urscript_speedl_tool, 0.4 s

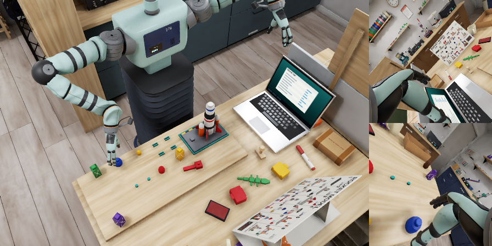R -323 1159 702, 0 100 -3, -12 -3 -99, 80, tips 12 -7 104, 18 85 105, 3 86 105. L 366 813 1044, 0 100 0, -56 0 83, 81, tips 13 10 103, 18 -89 104, 3 -90 105. Base. Camera 1254, -2 80 60, 100 2 0

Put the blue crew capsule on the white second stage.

speedl(in_tool([-0.009, 0.004, 0.025, 0.00, -0.01, 0.02]), a=5) # right
rq_move(4) # right
set_thumb([0.000, 0.000, 0.000]) # right
set_index([0.000, 0.000, 0.000]) # right
set_middle([0.000, 0.000, 0.000]) # right
speedl(in_tool([0.000, 0.000, 0.000, 0.00, 0.00, 0.00]), a=5) # left
rq_move(0) # left
set_thumb([0.000, 0.000, 0.000]) # left
set_index([0.000, 0.000, 0.000]) # left
set_middle([0.000, 0.000, 0.000]) # left
set_base([0.000, 0.000, 0.000])
